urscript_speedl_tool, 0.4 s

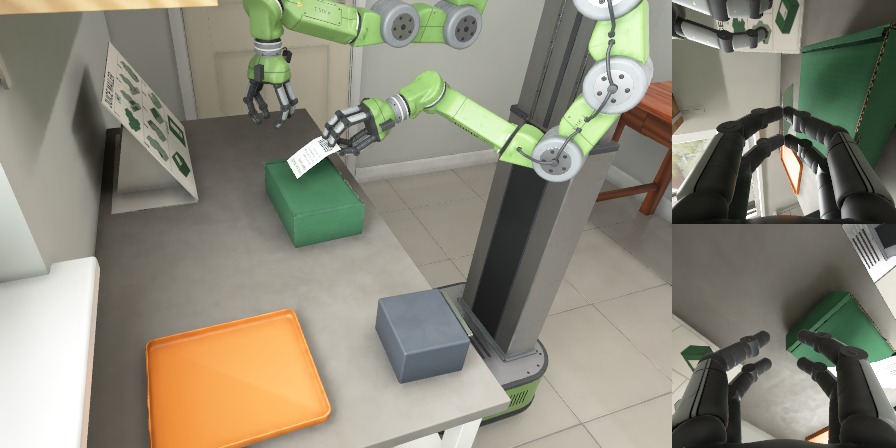R -136 473 1057, 0 100 -1, 92 0 -40, 30, tips 18 -23 146, 18 23 147, -18 23 147, -18 -23 147. L 6 482 962, -87 34 -35, 32 94 12, 0, tips 19 4 145, 18 -7 146, -18 -5 146, -18 6 146. Base. Camera 1506, 2 59 81, 100 -3 0

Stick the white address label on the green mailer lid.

speedl(in_tool([-0.013, 0.010, 0.000, 0.00, 0.00, 0.00]), a=5) # right
rq_move(195) # right
set_thumb([0.000, 0.000, 0.000]) # right
set_index([0.000, 0.000, 0.000]) # right
set_middle([0.000, 0.000, 0.000]) # right
set_ring([0.000, 0.000, 0.000]) # right
speedl(in_tool([-0.017, 0.000, 0.000, 0.00, 0.00, 0.00]), a=5) # left
rq_move(255) # left
set_thumb([0.000, 0.001, 0.003]) # left
set_index([0.000, 0.000, 0.000]) # left
set_middle([0.000, 0.003, -0.001]) # left
set_ring([0.000, 0.000, 0.000]) # left
set_base([0.000, -0.011, 0.000])
